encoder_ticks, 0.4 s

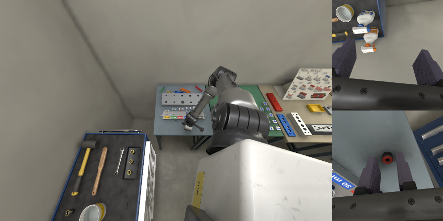R joints -2 72 -75 101 24 -32 66, 121 -454 35, 0 0 -100, 3 100 0, 28. L joints 16 107 6 113 114 -103 25, 338 487 673, 0 0 -100, 0 100 0, 94. Torso joints 647. Base. Head -71 60. Camera 182 -64 920, 16 -48 -86, -95 -32 0
2028,2866,1198,3198,2322,1682,2799,28,2225,3263,2118,3337,3348,875,2329,94,647,0,0,2048,1239,2726

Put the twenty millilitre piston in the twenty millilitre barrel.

2030,2847,1196,3169,2325,1691,2791,28,2224,3263,2118,3337,3348,876,2329,94,647,0,0,2048,1240,2726
